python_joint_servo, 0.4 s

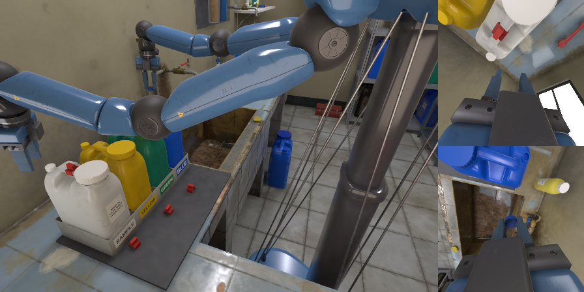R joints -5 71 31 1 -100 -108, 744 -172 692, 5 5 -100, 91 40 6, 26. L joints 20 58 53 6 -101 -165, 707 404 677, 21 -2 -98, -54 83 -13, 39. Torso joints 826. Base. Camera 56 691 1039, 33 -78 -53, -93 -38 -1
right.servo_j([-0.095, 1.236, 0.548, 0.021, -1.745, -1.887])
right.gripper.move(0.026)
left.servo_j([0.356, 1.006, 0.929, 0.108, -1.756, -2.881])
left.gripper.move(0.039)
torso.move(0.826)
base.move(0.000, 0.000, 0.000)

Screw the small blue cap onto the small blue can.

right.servo_j([-0.094, 1.234, 0.554, 0.022, -1.747, -1.887])
right.gripper.move(0.000)
left.servo_j([0.356, 1.006, 0.932, 0.108, -1.758, -2.881])
base.move(-0.005, -0.018, 0.204)
